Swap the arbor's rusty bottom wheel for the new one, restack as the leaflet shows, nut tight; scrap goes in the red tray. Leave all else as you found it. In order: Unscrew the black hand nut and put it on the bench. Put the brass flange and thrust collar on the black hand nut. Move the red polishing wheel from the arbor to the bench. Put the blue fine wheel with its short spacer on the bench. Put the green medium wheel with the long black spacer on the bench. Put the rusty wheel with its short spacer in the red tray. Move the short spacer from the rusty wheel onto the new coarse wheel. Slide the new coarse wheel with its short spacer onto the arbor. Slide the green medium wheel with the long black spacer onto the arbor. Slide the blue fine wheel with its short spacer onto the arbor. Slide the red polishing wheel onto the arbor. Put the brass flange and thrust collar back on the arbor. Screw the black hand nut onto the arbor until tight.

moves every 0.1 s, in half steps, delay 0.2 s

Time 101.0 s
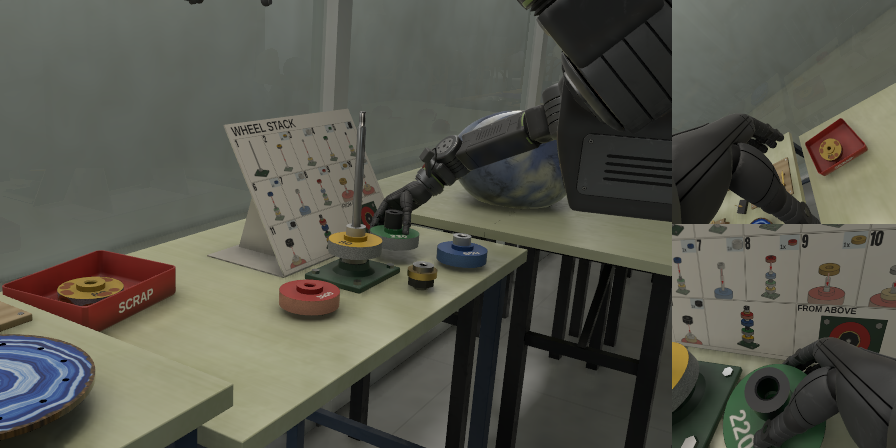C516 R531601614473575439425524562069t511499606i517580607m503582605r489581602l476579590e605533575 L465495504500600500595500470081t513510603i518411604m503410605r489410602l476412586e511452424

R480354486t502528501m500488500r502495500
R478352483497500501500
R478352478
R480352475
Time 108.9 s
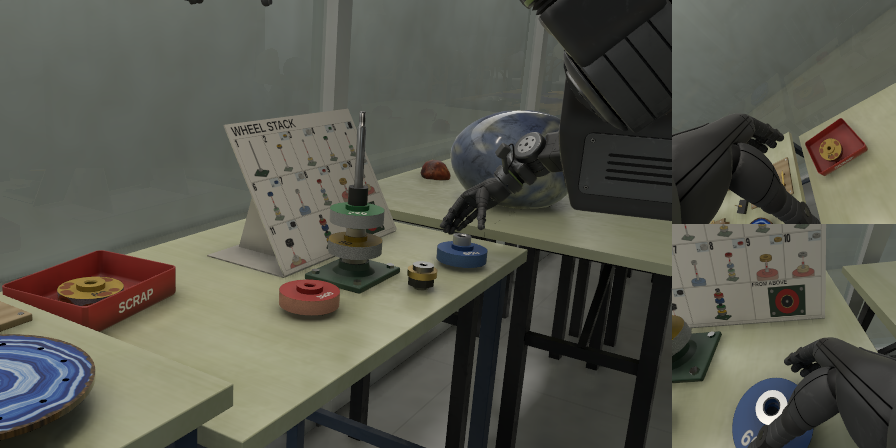C516 R567598610460574446441524577080t513489603i518589604m503589606r490590602l476588586e640538557 L465495504500600500595500470081t513510603i518411604m503410605r489410602l476412586e511452424

R499510495t500504501i500496501m500497499r500497500l500498501
R495526493t500505502m500499500r500496500
R493540492t500513503i500492502m500497500l500498501
R493546492t500501500i500499500m500499500
R495546493i500501500m500498500
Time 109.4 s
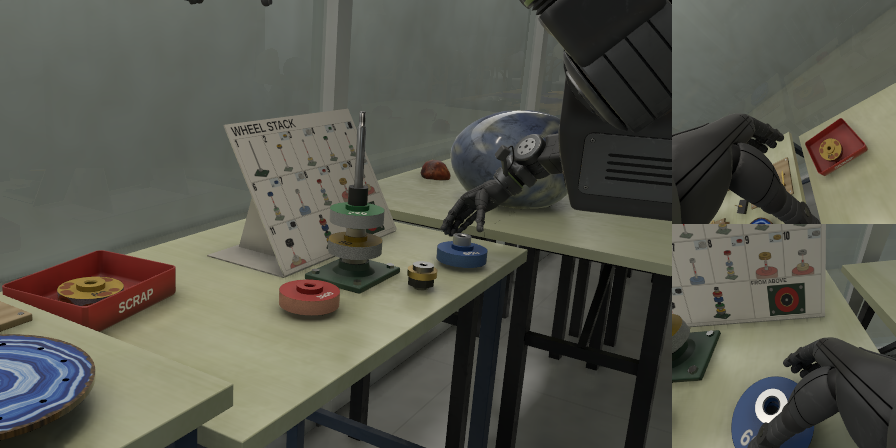C516 R567599610460574446442524577080t513492604i518586605m503588605r490587602l476586587e639539557 L465495504500600500595500470081t513510603i518411604m503410605r489410602l476412586e511452424

R497540494
R497524494
Rt500499500
R500502496
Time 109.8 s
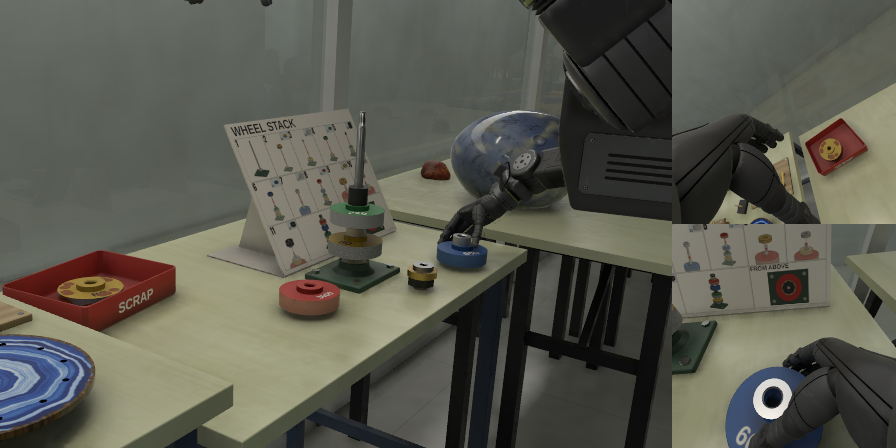C516 R566607609460574446441524577079t513494604i518585605m503586605r490586602l476585587e636544556 L465495504500600500595500470081t513510603i518411604m503410605r489410602l476412586e511452424

hold
hold
Rt500506500i500495500m500495500r499494500l500499501
Rt500512500i500490500m500489500r499488500l500494503
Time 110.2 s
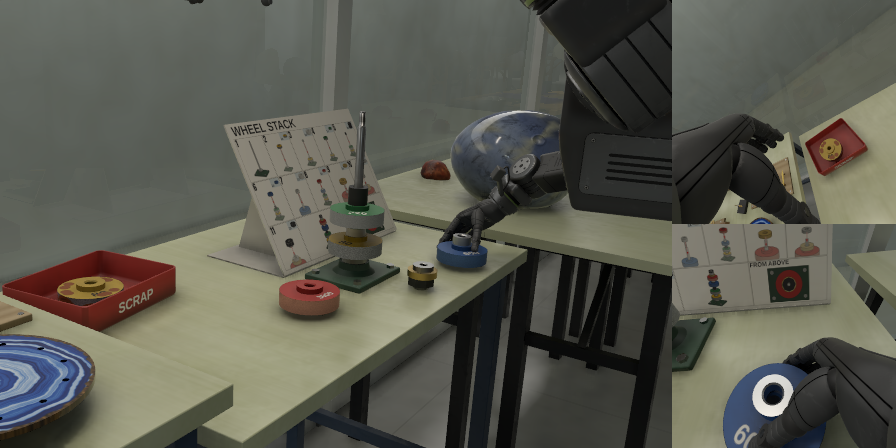C516 R565608608460575447442524578080t513493604i518585605m503586605r491586602l476585587e636544556 L465495504500600500595500470081t513510603i518411604m503410605r489410602l476412586e511452424

Rt500511500i500489500m500489500
Rt500509502i500498501m500499500r499498501
Rt500524502i500494502m500498500
Rt501535499i499487502m500495500r500499500
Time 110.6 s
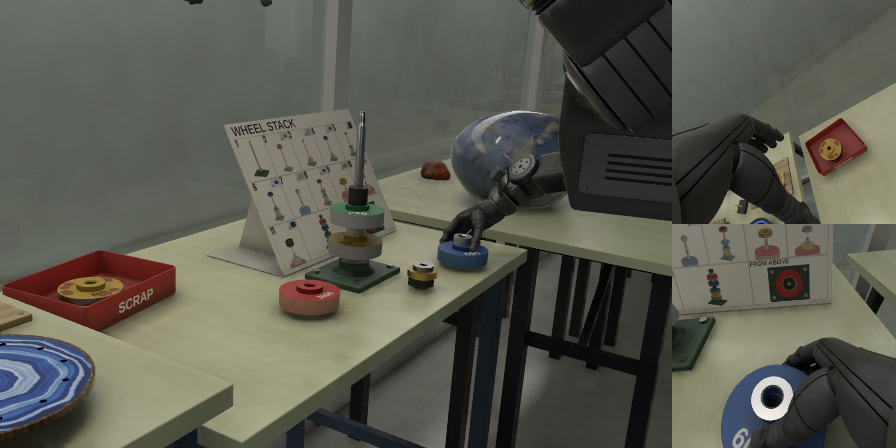C516 R565609608460574447442524578070t513497604i518579605m503580605r490579602l476580590e636544556 L465495504500600500595500470081t513510603i518411604m503410605r489410602l476412586e511452424

Rt501533499m500493500r500496500
Rt500531498i499483501m500490500
R500498500r500494501
R500494500
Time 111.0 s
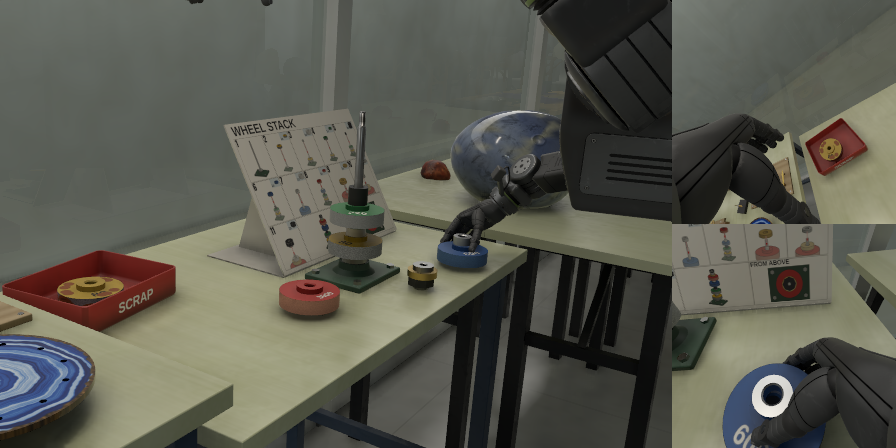C516 R566608608460574447441524577069t514500605i517581606m503583605r490581602l476580590e636544556 L465495504500600500595500470081t513510603i518411604m503410605r489410602l476412586e511452424

R501490498
R501486498
R499474497
R498458496500498500500r502495500
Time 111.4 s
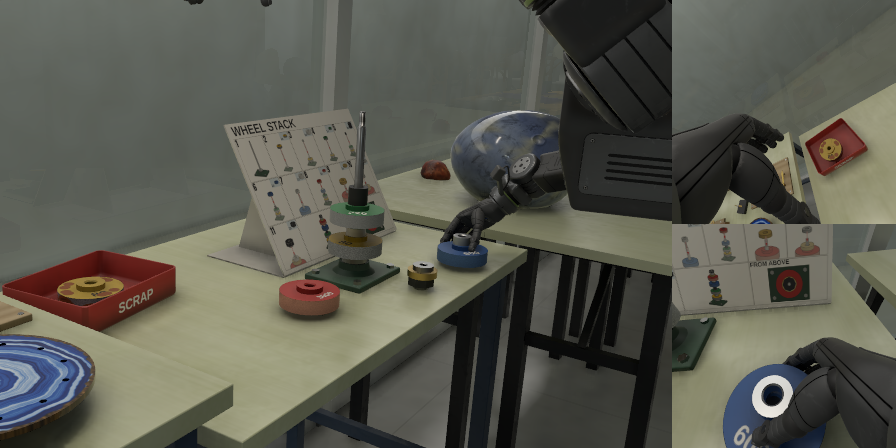C516 R565608608460574446442524577068t513500605i517580606m503582605r489581602l476580590e636544556 L465495504500600500595500470081t513510603i518411604m503410605r489410602l476412586e511452424

R487436495500494500500
R471412490500490500500e509454524
R453392485500486500500
R442382480500484500500
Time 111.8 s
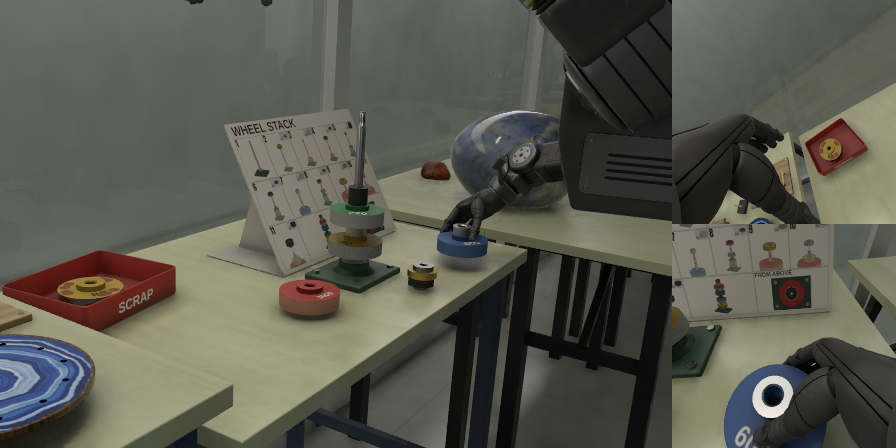C516 R564601608461574446440524577068t512500605i517580606m503582605r490581602l476580590e638541557 L465495504500600500595500470081t513510603i518411604m503410605r489410602l476412586e511452424

R438378476498484499500e488468525
R436376475498486499500
R439372474499488502500
R442372473499490502500e473484526
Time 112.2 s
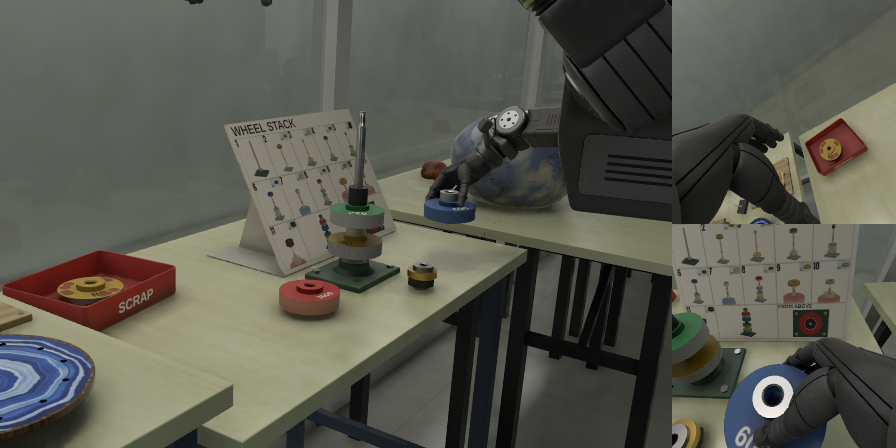C516 R555583605466575443434524571068t512500605i517580606m503582605r490582602l476579590e639533561 L465495504500600500595500470081t513510603i518411604m503410605r489410602l476412586e511452424

R444372472499490502500e471484527
R445372471
R446372469498494499500
R445372468
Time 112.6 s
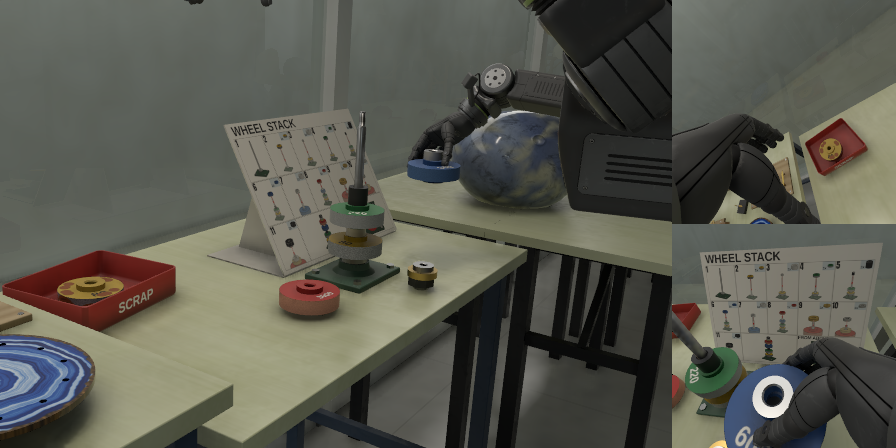C516 R545562601469574441430524567068t512501605i517580606m503582605r490582602l476579590e635530565 L465495504500600500595500470081t513510603i518411604m503410605r489410602l476412586e511452424

R442374464
R440376460499500502500
R433384456
R423396449499502502500
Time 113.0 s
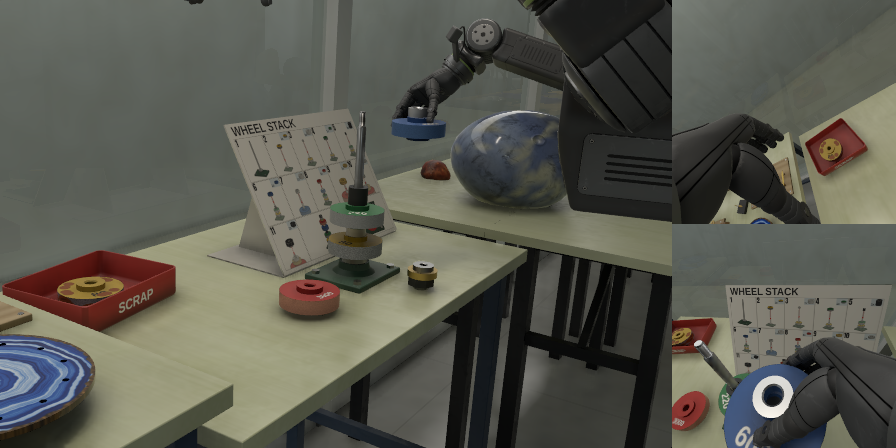C516 R536542596470574440429525566068t512501605i517580606m503582605r490582602l476579590e630525570 L465495504500600500595500470081t513510603i518411604m503410605r489410602l476412586e511452424

R413422443499504502500
R405456440497506501500
R412486444497508501500
R428508456t503530498
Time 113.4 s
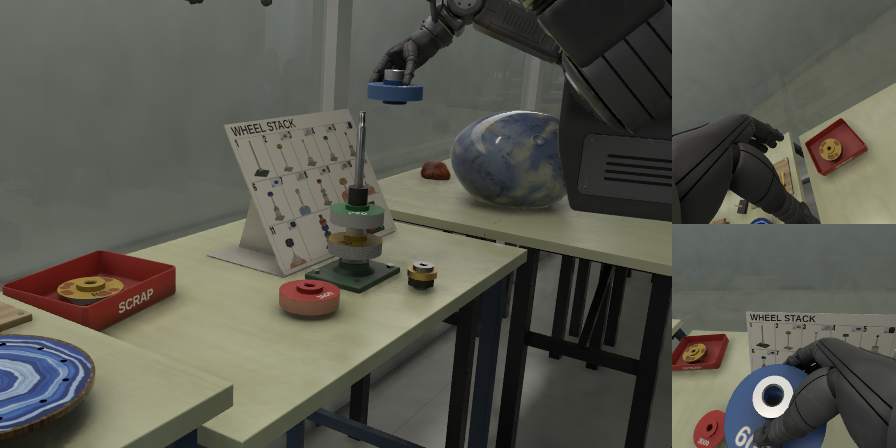C516 R523526589469574440430525567068t512501605i517580606m503582605r490582602l476579590e622515576 L465495504500600500595500470081t513510603i518411604m503410605r489410602l476412586e511452424

R454514471499506502500
R478510483
R493504492
hold
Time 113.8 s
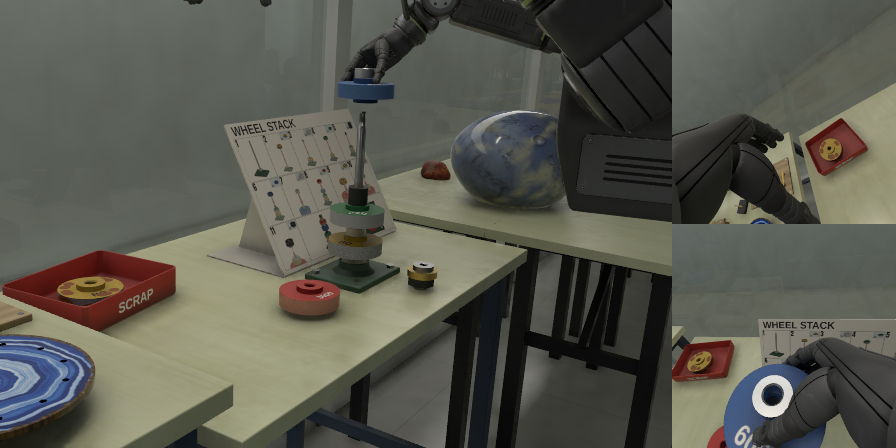C516 R511527582467573440432526569068t513501605i517581606m503583605r490582602l476579590e614507579 L465495504500600500595500470081t513510603i518411604m503410605r489410602l476412586e511452424

hold
hold
R504504498505500503500
R505512496509500505500
R505520496
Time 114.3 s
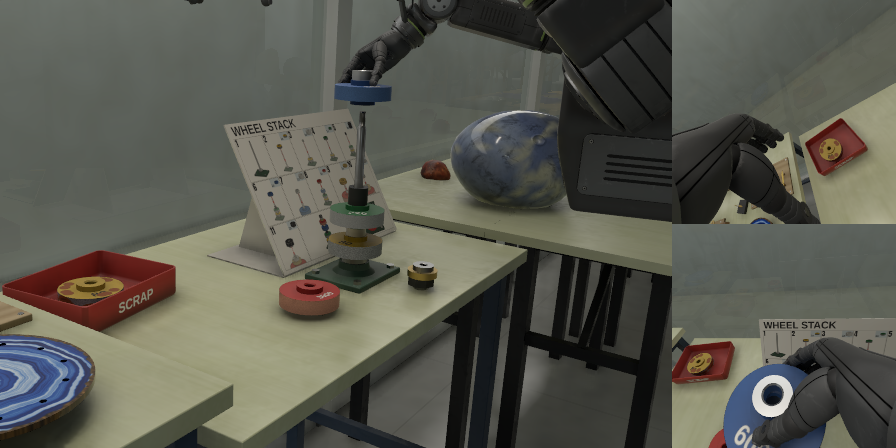C516 R510528582466573440432526569068t513501605i517581606m503583605r490582602l476579590e614507579 L465495504500600500595500470081t513510603i518411604m503410605r489410602l476412586e511452424

R505526496
R504536498
R504546498500502500500
R504548498
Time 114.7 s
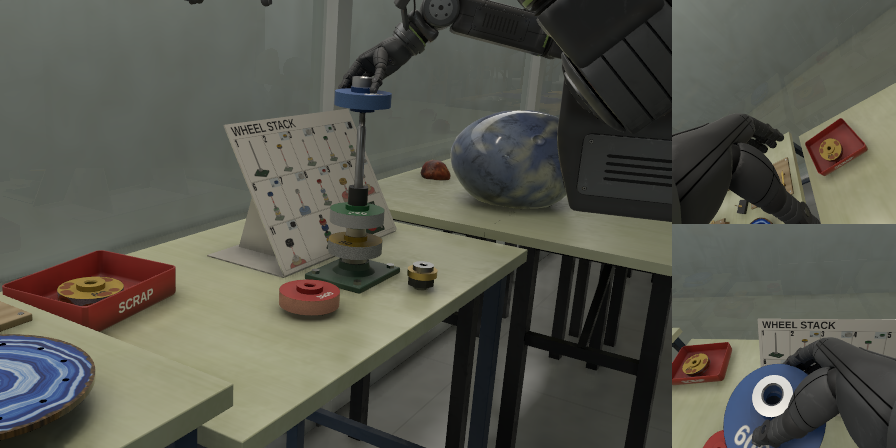C516 R510531582465574443432522570068t513501605i517581606m503582605r490582602l476579590e616509578 L465495504500600500595500470081t513510603i518411604m503410605r489410602l476412586e511452424

R502542497500504500500
R502536497
R502532497
R501536498498502499500
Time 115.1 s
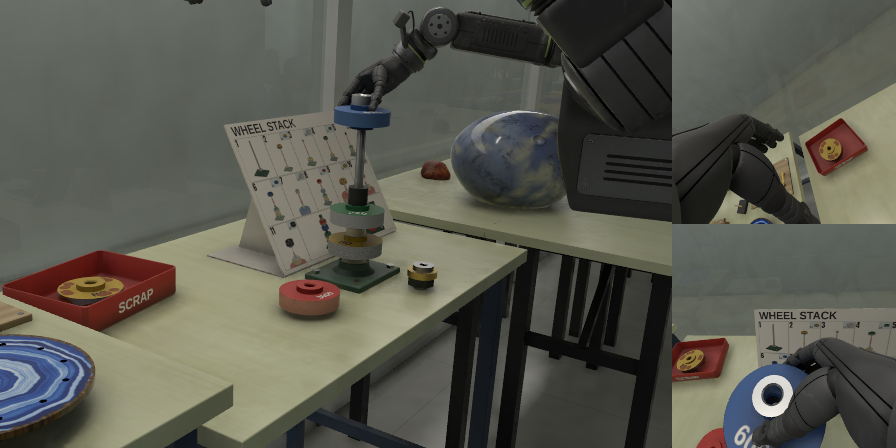C516 R510539582464574443433522571068t513501605i517581606m503582605r490582602l476579590e617511578 L465495504500600500595500470081t513510603i518411604m503410605r489410602l476412586e511452424

R501544498497502498500
R501558498495502497500
R501570498497502498500
R503580499498504499500
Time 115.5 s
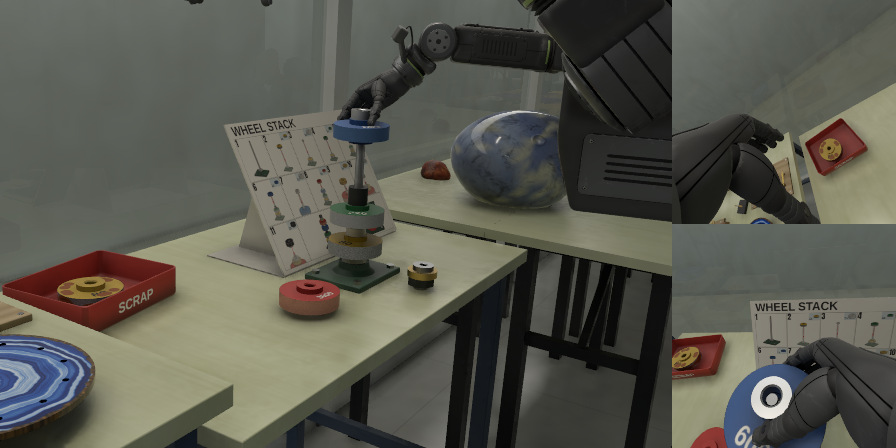C516 R510546582464574443434522571068t513501605i517581606m503583605r490582602l476579590e617511578 L465495504500600500595500470081t513510603i518411604m503410605r489410602l476412586e511452424

R504580498
R504568498
R504550498
R503528499
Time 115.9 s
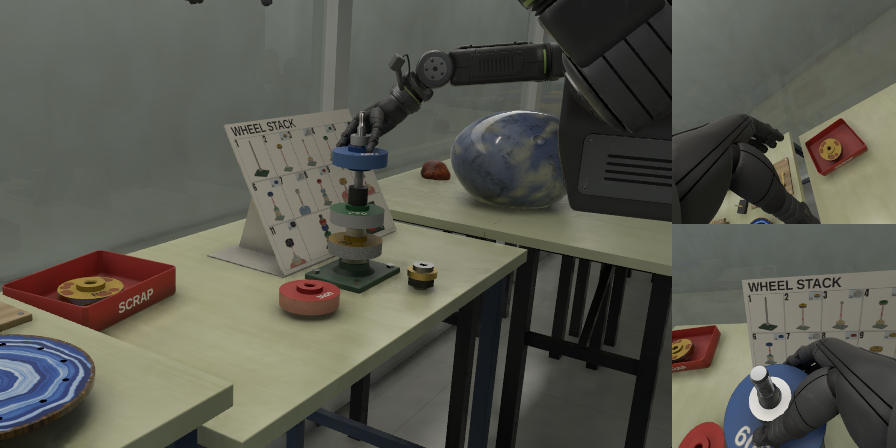C516 R510559582464573442435524572068t513501605i517580606m503582605r490582602l476579590e616511578 L465495504500600500595500470081t513510603i518411604m503410605r489410602l476412586e511452424

hold
hold
R502500497t500530498m500490500r501494501
hold
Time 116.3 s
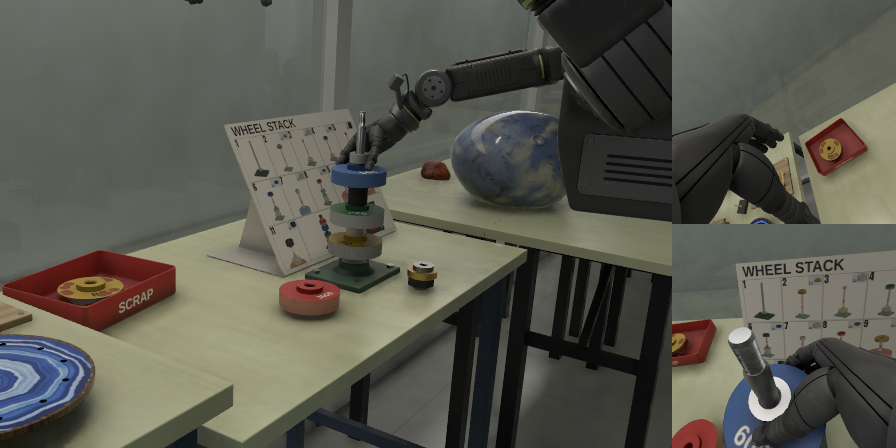C516 R510565582463573443435524572068t513500605i517580606m503582605r490581602l476579590e615510578 L465495504500600500595500470081t513510603i518411604m503410605r489410602l476412586e511452424

hold
Rt500515500i500492501m500495500r500497500
R500498496t500501500i499500500m500500501r500500499
Rt500499500i500501500m500501500r500501500l500501500
